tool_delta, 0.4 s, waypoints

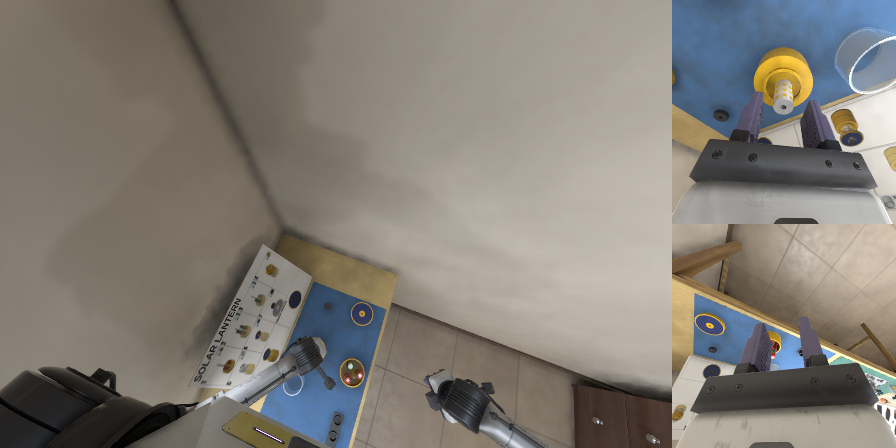R 276 805 -135, -1 100 0, 34 0 -94, 36. L -81 918 -50, 0 100 0, -87 0 -49, 48. Base. Camera 1014, 0 91 42, 100 0 0

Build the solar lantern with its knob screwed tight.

R500500500 L500499526500499500460
